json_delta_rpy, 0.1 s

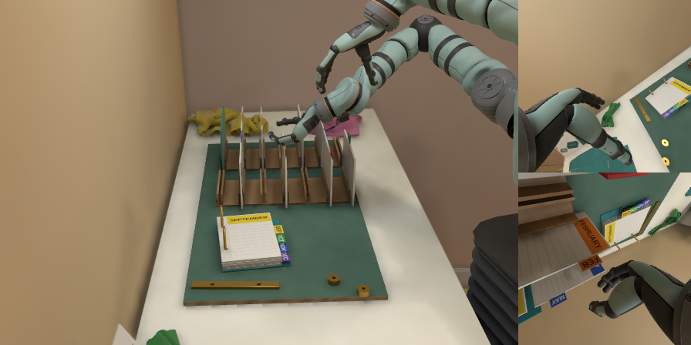R 519 -482 210, 65 -73 -19, 58 64 -51, 26, tips 13 20 105, 20 58 105, 5 59 105. L 484 -98 444, 0 0 -100, -100 0 0, 81, tips 13 10 103, 18 -89 104, 3 -90 105. Base. Camera 875 928 800, -19 -88 -44, -97 23 -3

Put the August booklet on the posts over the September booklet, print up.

{"right": {"position": {"x": -1.0, "y": -11.7, "z": 1.0}, "rotation": {"roll": 2.6, "pitch": -0.4, "yaw": -3.1}, "grip": 0.33}}
